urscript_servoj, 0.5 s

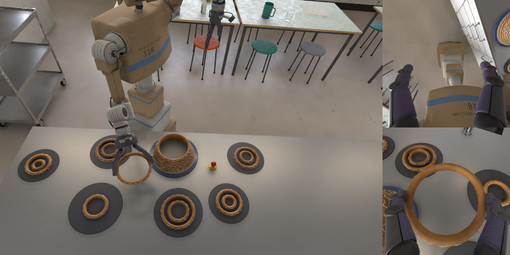R joints 11 7 36 124 30 -88 59, 375 -587 121, 59 -45 -67, -60 -80 0, 126, tips 0 -82 142, 0 81 142. L joints 155 -16 -146 62 -41 87 -94, 398 70 413, 1 0 -100, 0 -100 0, 126, tips 0 75 146, 0 -74 147. Torso joints 578. Base. Camera 762 -926 994, -25 59 -77, 88 47 8
servoj([0.1896, 0.1149, 0.6318, 2.1693, 0.5306, -1.5404, 1.0319]) # right
rq_move(0) # right
set_thumb([0.000, -0.082, 0.142]) # right
set_index([0.000, 0.081, 0.142]) # right
servoj([2.7053, -0.2726, -2.5526, 1.0887, -0.7203, 1.5098, -1.6488]) # left
rq_move(0) # left
set_thumb([0.000, 0.075, 0.146]) # left
set_index([0.000, -0.074, 0.147]) # left
set_torso([0.578])
set_base([0.000, 0.000, 0.0000])

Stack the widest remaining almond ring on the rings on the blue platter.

servoj([0.0957, 0.1766, 0.2925, 2.2922, 0.4674, -1.5983, 1.2849]) # right
set_thumb([0.000, -0.070, 0.146]) # right
set_index([0.000, 0.063, 0.148]) # right
servoj([2.7049, -0.2731, -2.5526, 1.0877, -0.7202, 1.5096, -1.6486]) # left
set_base([0.000, 0.000, -0.0003])
